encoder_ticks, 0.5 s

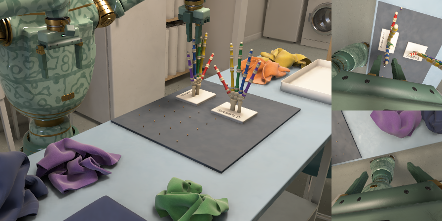R joints 125 44 -89 126 -105 115 -135, 381 -156 1040, 0 0 -100, 0 -100 0, 110. L joints 146 52 -124 98 -110 118 -93, 495 349 1062, -3 13 -99, 100 0 -3, 28. Torso joints 245. Base. Camera 1268 -737 1391, -58 70 -43, 76 65 2
3465,2549,1038,3484,853,3358,511,110,3709,2644,635,3158,801,3393,988,28,245,0,0,2048

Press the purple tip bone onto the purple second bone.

3465,2549,1038,3484,853,3358,512,110,3721,2637,634,3149,804,3407,976,57,245,0,0,2048
